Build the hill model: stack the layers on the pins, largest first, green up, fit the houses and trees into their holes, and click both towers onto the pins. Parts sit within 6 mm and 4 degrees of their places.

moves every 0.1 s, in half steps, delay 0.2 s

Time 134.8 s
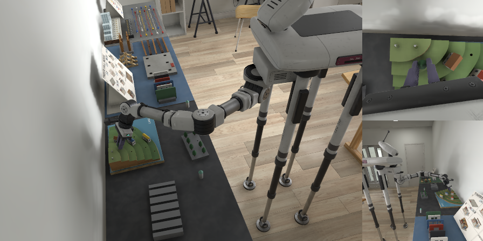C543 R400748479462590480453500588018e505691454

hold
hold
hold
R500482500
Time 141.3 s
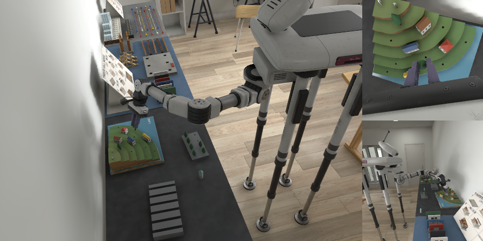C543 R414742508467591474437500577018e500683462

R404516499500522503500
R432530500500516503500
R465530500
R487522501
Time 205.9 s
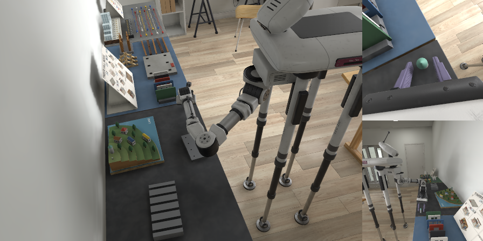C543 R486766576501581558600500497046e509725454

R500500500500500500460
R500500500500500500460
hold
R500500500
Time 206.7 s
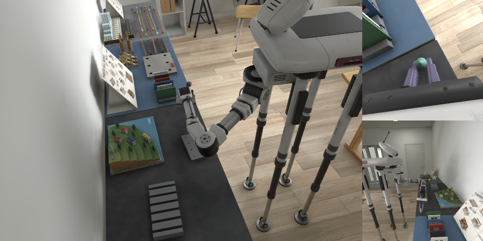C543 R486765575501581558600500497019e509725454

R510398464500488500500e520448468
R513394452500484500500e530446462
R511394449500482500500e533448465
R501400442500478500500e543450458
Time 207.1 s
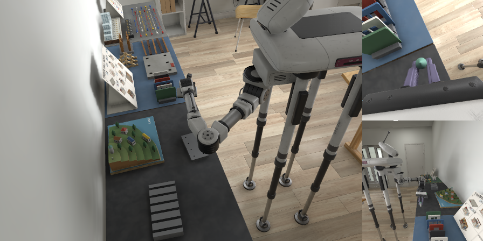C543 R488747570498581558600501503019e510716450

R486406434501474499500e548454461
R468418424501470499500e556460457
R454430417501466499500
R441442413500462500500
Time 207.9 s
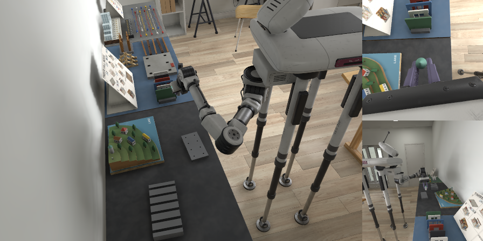C543 R475715540474581553589500545019e529700435

R419476409500460500500e524478491
R417480410500462500500e517478495
R416482409499462501500
R416486409499460501500
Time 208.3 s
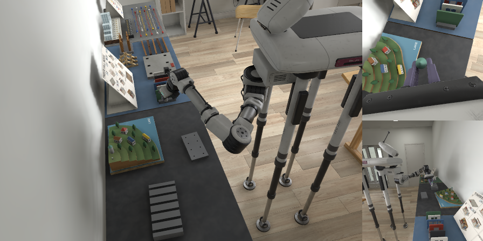C543 R459710522461581544574499567019e536696432

R416490409500460500500e501480501
R415498410500462500500e496480504
R416502412499464501500
R414510413499464501500
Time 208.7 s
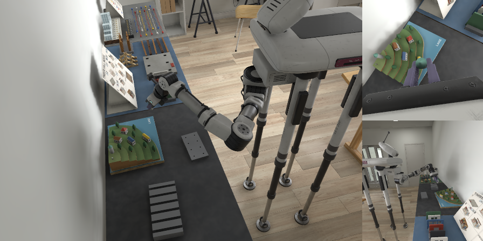C543 R442707503451581532553499585019e537692432

R414516413500466500500
R414528419500468500500e470500514
R415538423497470500500e467500517
R419552430497474500500e462512518
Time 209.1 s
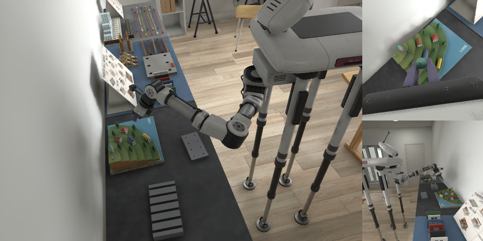C543 R424709486445581520531498595019e534690434

R422564436499478501500e464526517
R425574442499482501500e461530520
R427578447500484500500e461534522
R431578452500486500500e456534526
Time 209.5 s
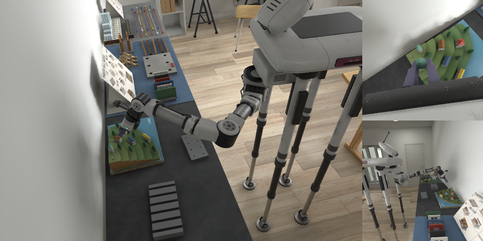C543 R408720472443581509514499599019e526693437

R439576458499488501500e461536525
R459570473499492501500e475536517
R478558488e488528508
R493536498
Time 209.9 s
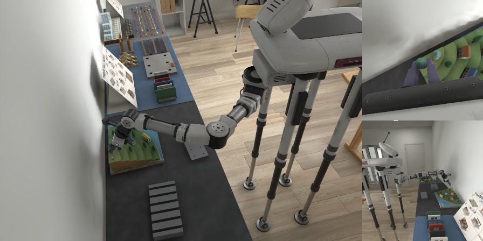C543 R395735462442582504505499600019e518699442

hold
hold
hold
hold
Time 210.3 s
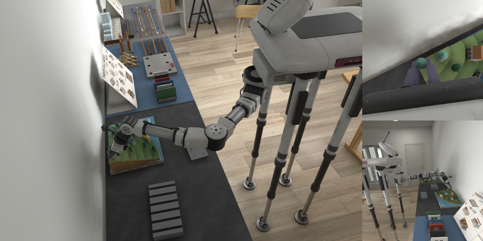C543 R393741461442581503504499600019e516703443

hold
R500504503501500501500
R503508506
R503512503
R501514501
R499516501
R499516501
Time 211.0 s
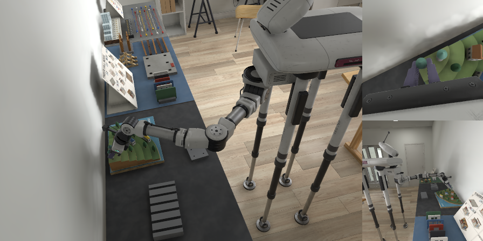C543 R394742461441581503504499600019e517704443

R499518501
R500518500
R500516500
R500518500500500500500
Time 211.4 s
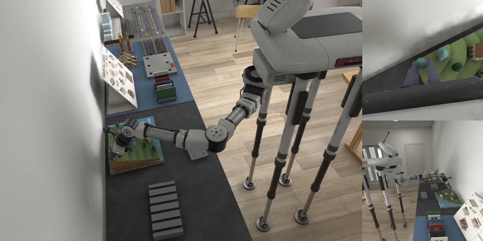C543 R394745461442581504504499600019e517706443

R499520501
hold
hold
R499512501
R499506501
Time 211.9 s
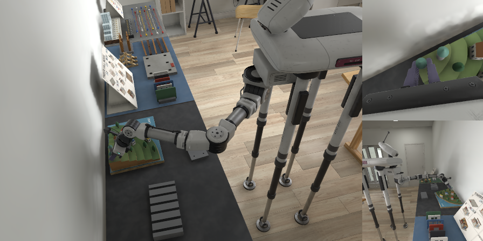C543 R394746461440580503504499600019e518707442

R499500501
R499498501
R499496501
hold
hold
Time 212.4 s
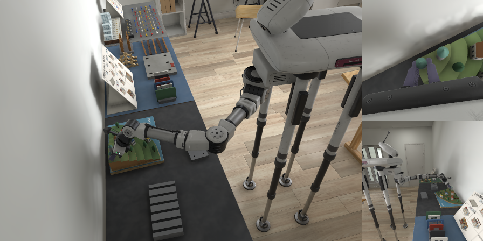C543 R394746461441581503504499600019e517707442

R500500500500500500500
hold
hold
hold
R500500500500500500510
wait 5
R500488500
R503460500
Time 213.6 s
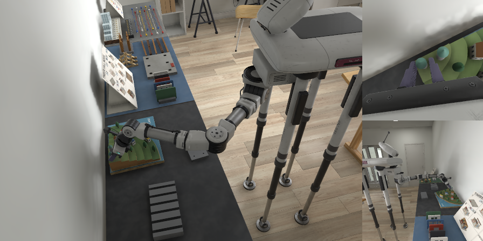C543 R394746461441581503504499600029e517707442

R511430500
R527412497e518454487
R548416496501500499500e538456476
R576436503e557468464
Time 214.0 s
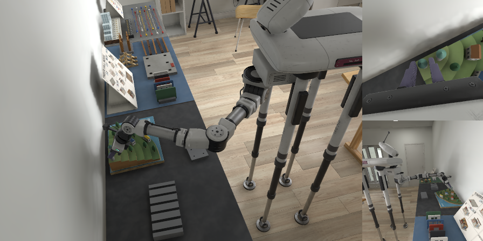C543 R395738462441581503504499600029e518703442

R594462514e577486456
R604474521e582484457
R608480523500500500540e582488462
R609486524501500499540e583496467
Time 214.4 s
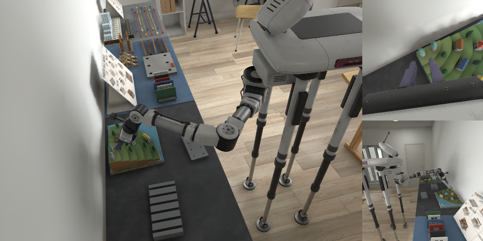C543 R408725462441581503504499600029e528697435

R605488523501500499540e580498472
R600488523501500499540e579498476
R590490521500500500537e569498483
R571492519e553496489
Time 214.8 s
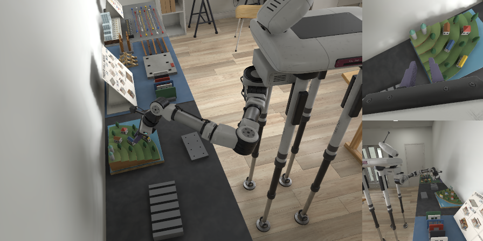C543 R430721467441581503504499600033e545695429

R550496513
R525498507
R508500503
hold
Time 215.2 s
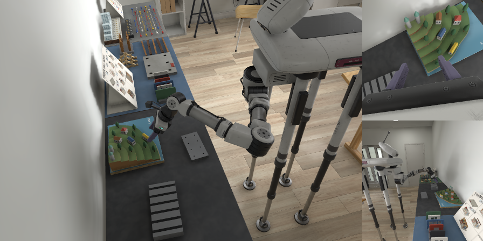C543 R445720470440580503504499600070e557694426

R500500500
hold
hold
hold
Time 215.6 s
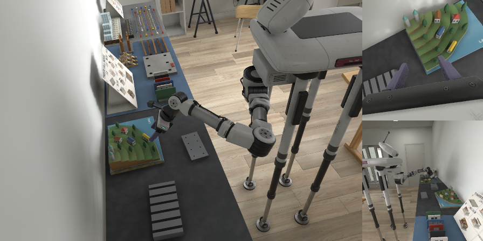C543 R446720471441581503504499600070e558695426

hold
hold
hold
hold
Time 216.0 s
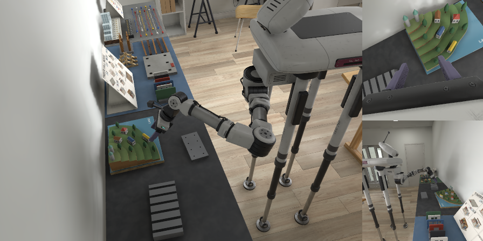C543 R446720470441581503504499600070e558695426

done
